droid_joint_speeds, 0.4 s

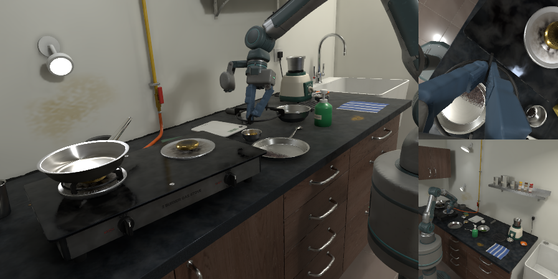R joints -15 18 106 28 61 74, 480 227 173, -13 40 -91, 96 27 -2, 3. Torso joints 134. Base. Camera -131 975 435, 70 -64 -32, -69 -72 -9

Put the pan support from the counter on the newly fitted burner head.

[-0.38, 0.36, -0.54, -0.02, 0.17, 0.08, 1.00, 0.000, 0.000, 0.000, 0.000]
